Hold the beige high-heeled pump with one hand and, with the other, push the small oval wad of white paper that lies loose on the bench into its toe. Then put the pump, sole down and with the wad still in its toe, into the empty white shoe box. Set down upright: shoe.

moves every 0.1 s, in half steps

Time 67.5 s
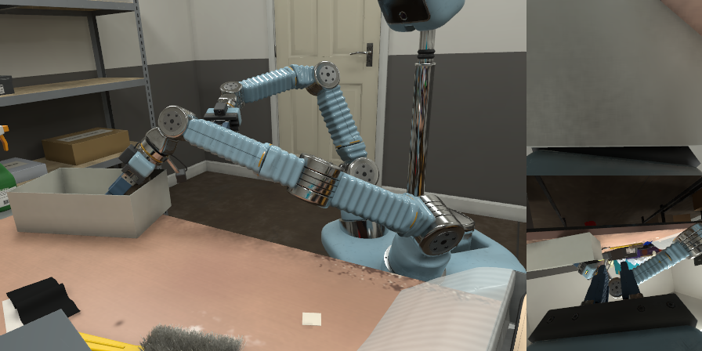C519 R463561506483539410598501481024e548531589 L408580459426567491512500401056e524570446

hold
hold
L502500500500500500512
hold
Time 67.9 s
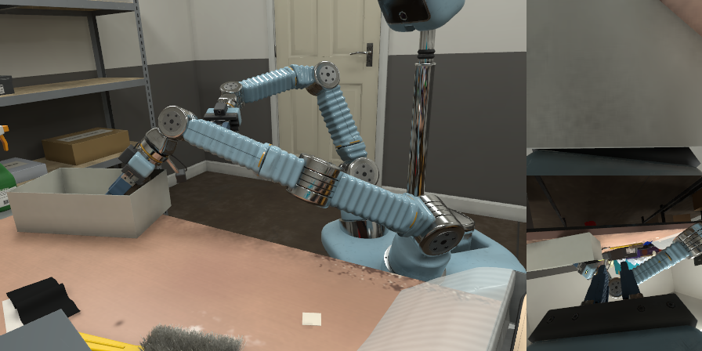C519 R463561506483539410598501481024e548531589 L408580459426567491512500401067e524570447

hold
hold
hold
L506494501
L508488501
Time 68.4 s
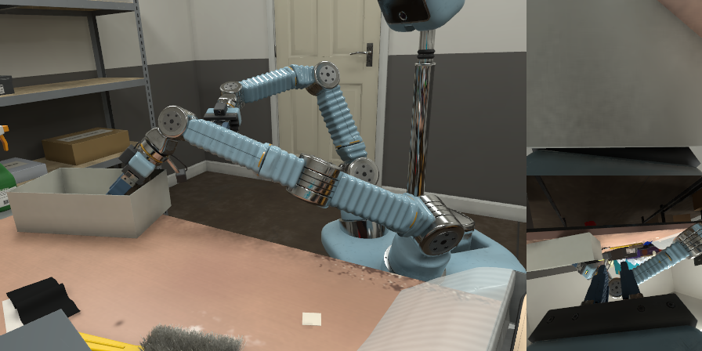C519 R463561506483539410598501481024e548531589 L408580459427567491512500401068e524570447

L512478499
L518470500
L526462502
L532456503
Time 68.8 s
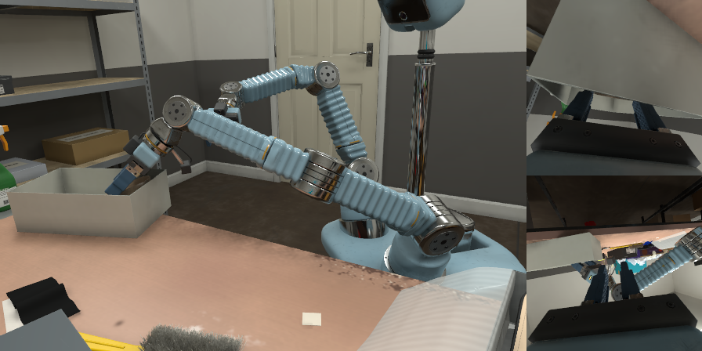C519 R463561506483539410598501481024e548531589 L412574459427567491512500401068e526567446

L540450503
L548448504e522476482
L562452505e531472464
L574460504e542468451
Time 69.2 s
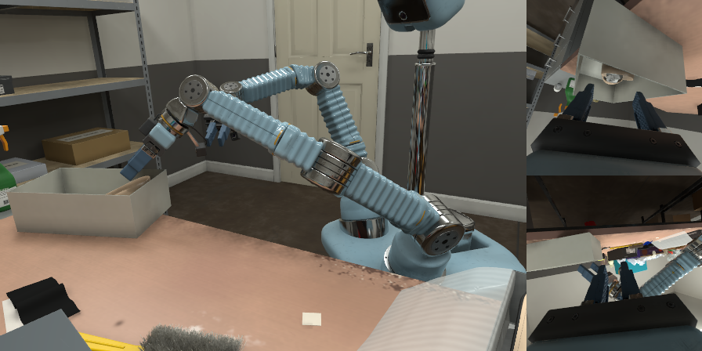C519 R463561506483539410598501481024e548531589 L423564460427567491512500401068e531561441

L586474503e553468440
L592484504e563468439
L592492504500500498500
L588494503
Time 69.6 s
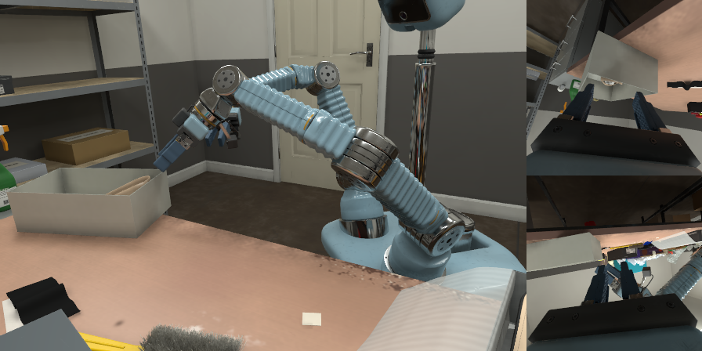C519 R464561506483539410598501481024e548531589 L441561461426567491512500401068e545554428

L568498504
L546498502
L524498502
hold
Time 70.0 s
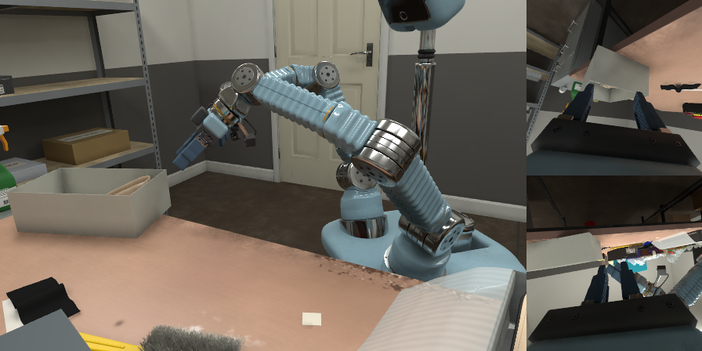C519 R463561506483539410598501481024e548531589 L449561462427567491512500401068e553550424

L502498500
hold
hold
hold
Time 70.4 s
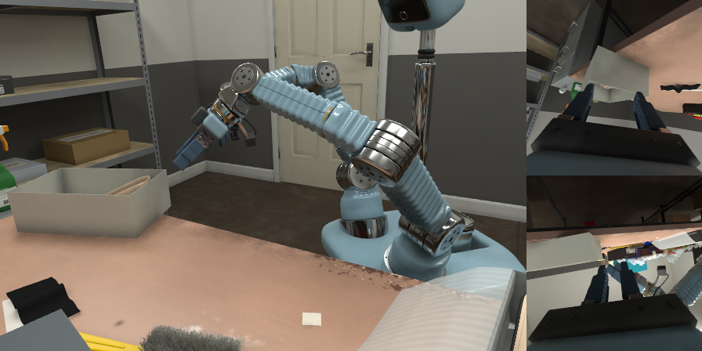C519 R463561506483539410598501481024e548531589 L449561462427568491512500401068e553550424

hold
hold
hold
hold
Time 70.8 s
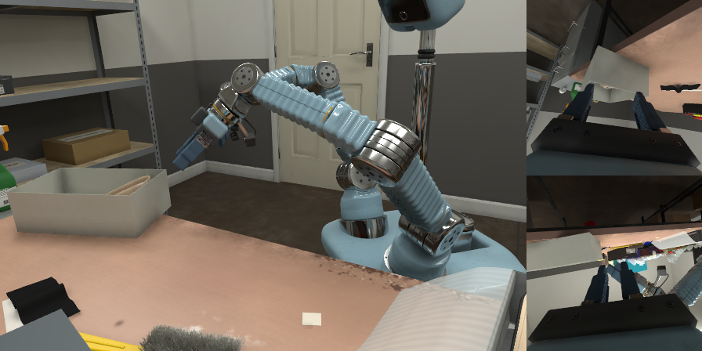C519 R464561506483539410598501481024e548531589 L449561462427568491512500401068e553550424

done
